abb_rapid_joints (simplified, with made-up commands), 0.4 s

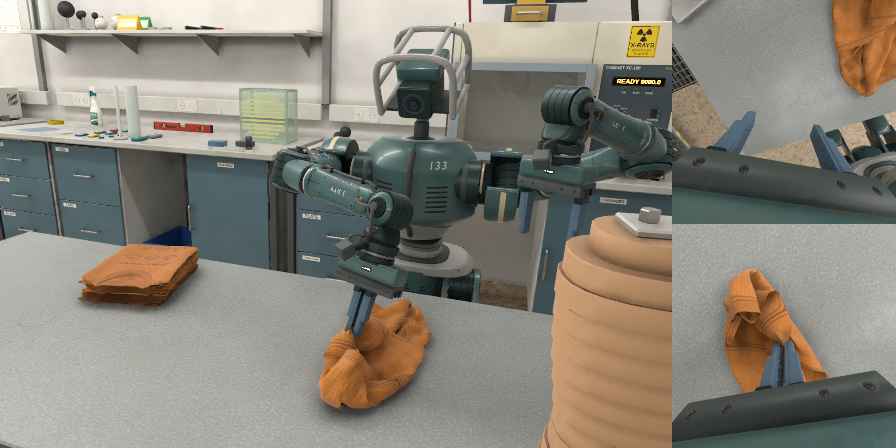R joints 101 0 -101 61 86 -87 73, 579 3 880, 27 -18 -95, -23 -97 12, 4. L joints 129 54 -103 94 114 -106 7, 436 294 1044, 1 -1 -100, -56 -83 0, 77. Torso joints 262. Base. Camera 1321 219 1302, -90 -31 -29, -33 94 2
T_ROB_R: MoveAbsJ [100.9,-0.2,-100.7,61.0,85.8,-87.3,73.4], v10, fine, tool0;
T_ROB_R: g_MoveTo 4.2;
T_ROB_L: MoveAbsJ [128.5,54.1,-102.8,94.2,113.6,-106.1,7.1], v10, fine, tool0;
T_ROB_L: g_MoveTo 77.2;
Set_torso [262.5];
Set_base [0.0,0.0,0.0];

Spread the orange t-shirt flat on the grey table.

T_ROB_R: MoveAbsJ [101.7,2.1,-99.7,64.0,85.6,-86.3,73.0], v30, fine, tool0;
T_ROB_R: g_MoveTo 0.0;
Set_base [-0.1,-0.2,0.0];
